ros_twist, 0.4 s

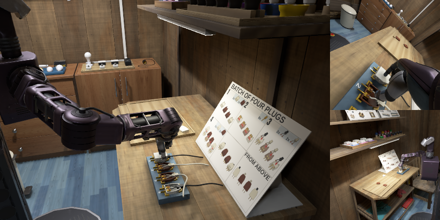R 412 -392 60, -2 -8 -100, 35 93 -8, 27, tips 12 12 105, 13 67 105, 6 37 62, -9 34 55, -18 33 50. Base. Camera 19 -1019 587, 50 76 -42, 83 -56 -2

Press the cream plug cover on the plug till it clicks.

twist: {linear: {x: -0.002, y: 0.000, z: -0.022}, angular: {x: 0.00, y: 0.00, z: 0.00}}
gripper: {position: 0.027}
thumb: {thumb_x: 0.000, thumb_y: 0.000, thumb_z: 0.000}
index: {index_x: 0.000, index_y: 0.000, index_z: 0.000}
middle: {middle_x: 0.000, middle_y: 0.000, middle_z: 0.000}
ring: {ring_x: 0.000, ring_y: 0.000, ring_z: 0.000}
little: {little_x: 0.000, little_y: 0.000, little_z: 0.000}
cmd_vel: {linear: {x: 0.000, y: 0.000}, angular: {z: 0.000}}
